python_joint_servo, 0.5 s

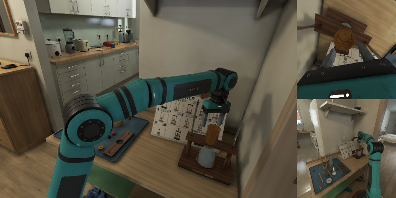R joints 61 15 75 0 91 -71, 416 -648 246, -1 2 -100, -17 98 2, 70. Base. Camera -218 -338 676, 90 -1 -44, 1 -100 4
arm.servo_j([1.069, 0.254, 1.311, -0.004, 1.597, -1.242])
arm.gripper.move(0.070)
base.move(0.000, 0.000, 0.000)

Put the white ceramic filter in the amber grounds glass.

arm.servo_j([0.919, 0.242, 1.281, 0.001, 1.700, -1.087])
